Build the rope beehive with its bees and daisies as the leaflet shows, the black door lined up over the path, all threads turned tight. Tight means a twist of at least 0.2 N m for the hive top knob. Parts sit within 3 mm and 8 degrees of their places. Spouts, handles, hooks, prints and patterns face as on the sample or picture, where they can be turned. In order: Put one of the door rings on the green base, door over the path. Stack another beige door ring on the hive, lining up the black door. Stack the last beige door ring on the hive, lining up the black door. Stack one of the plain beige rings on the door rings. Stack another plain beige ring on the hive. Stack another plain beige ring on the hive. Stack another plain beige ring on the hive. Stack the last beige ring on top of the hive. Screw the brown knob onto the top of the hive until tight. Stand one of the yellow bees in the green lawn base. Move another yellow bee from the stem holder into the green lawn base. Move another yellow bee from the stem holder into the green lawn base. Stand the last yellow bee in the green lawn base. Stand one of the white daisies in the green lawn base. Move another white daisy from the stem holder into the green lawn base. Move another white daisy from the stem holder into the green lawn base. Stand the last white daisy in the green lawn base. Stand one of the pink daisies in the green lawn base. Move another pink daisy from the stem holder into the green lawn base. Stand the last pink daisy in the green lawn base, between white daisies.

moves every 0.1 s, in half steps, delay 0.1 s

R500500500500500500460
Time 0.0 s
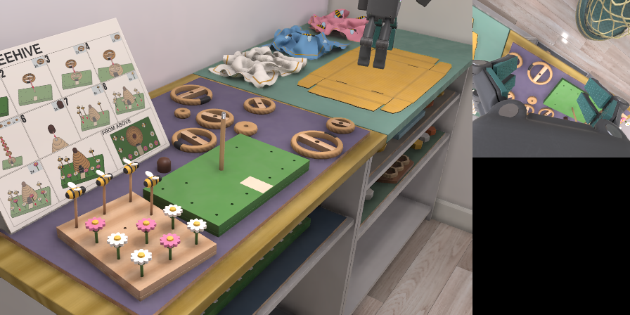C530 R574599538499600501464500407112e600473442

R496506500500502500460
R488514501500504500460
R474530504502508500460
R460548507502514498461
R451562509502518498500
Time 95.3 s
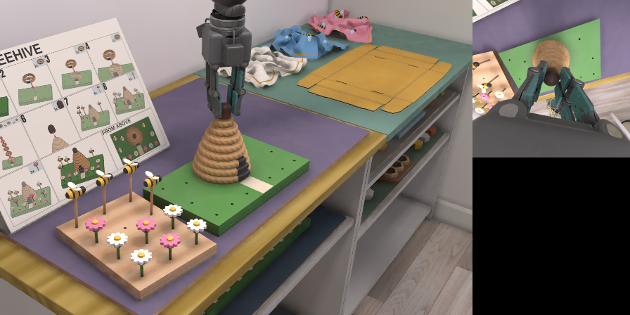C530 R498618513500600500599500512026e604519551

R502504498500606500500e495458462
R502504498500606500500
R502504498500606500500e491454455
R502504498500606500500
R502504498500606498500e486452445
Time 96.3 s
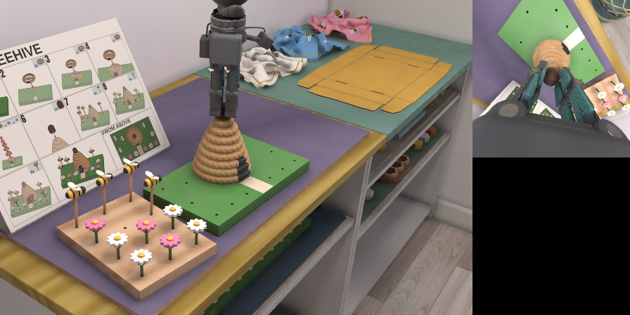C530 R498618513499600500470499404026e599494521

R502504498500606498500e472464418
R502504498500606498500
R502506498500606498500e468472412
R502506498502604496500
R502506498502606496500e466482408
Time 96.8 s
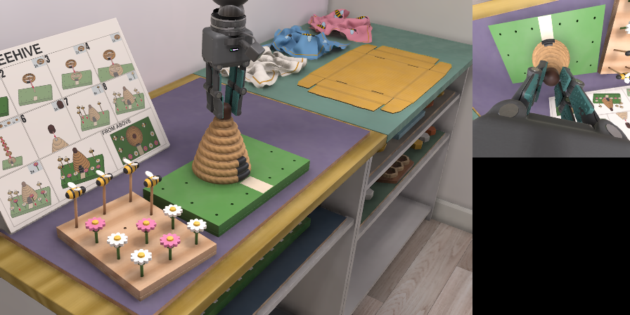C530 R498618513499600500402499482026e591485499

R502506498502606498500
R502506498500606498500
R502506498500606496500
R502506498502606496500e459502407
R502506498502606496500
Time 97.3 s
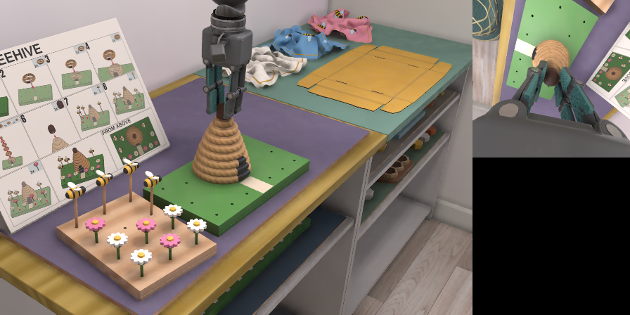C530 R498618513499600500425499566026e583483475

R504506498500604498500
R504506498500592498500
R502506498502578498500
R502506498500560496500e472516450
R502506498500540496500
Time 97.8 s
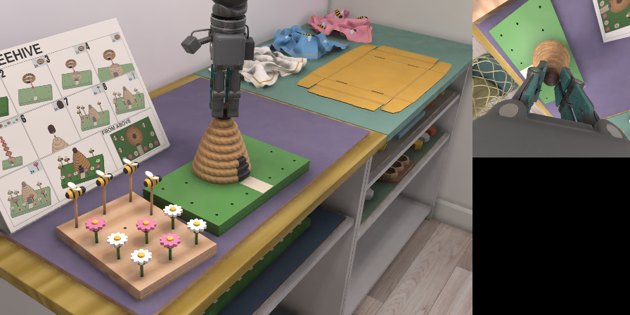C530 R498618513499600500500500600026e574486456

R504506498500520498500
hold
hold
R504506498500500498510
R502506498500500498509
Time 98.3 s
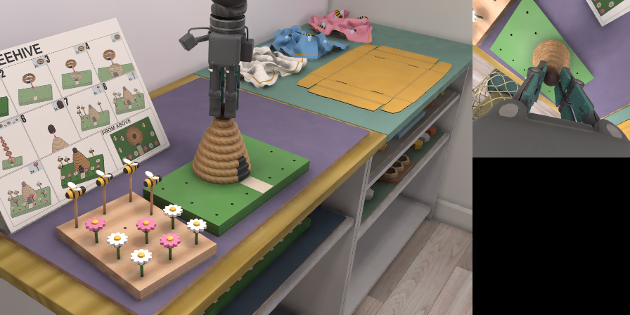C530 R498618513499600500514500599026e573487454

hold
hold
R502498498500494500500
R502496498500482500500
R500494500500466500500
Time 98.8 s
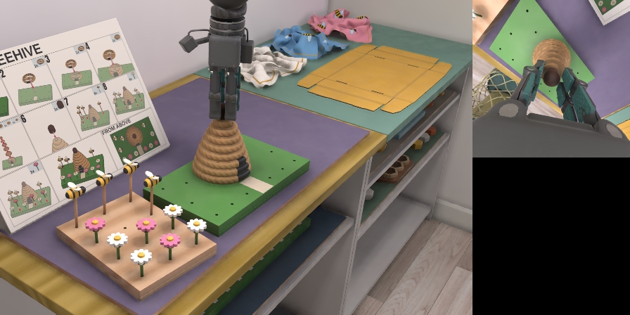C530 R498618513500600500511500599035e574487455

R500494500500446500500
R500498498500426500500e528484562
R500500500500410500500
R500500500498400500500
R500498500498396500500
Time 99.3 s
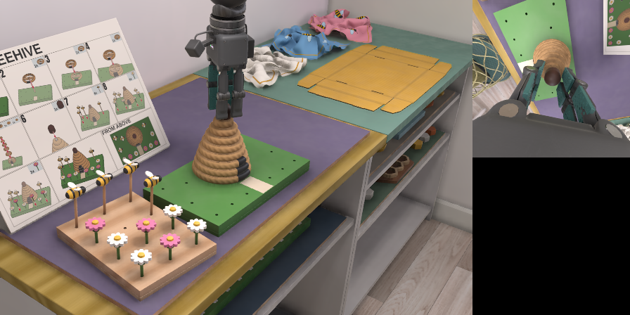C530 R498617513500600500449500586035e581483471

R500498500500394502500e536498592
R500498500500394502500
R500500500498396500500
R500500498498396498500e530516592
R500500498500394500500
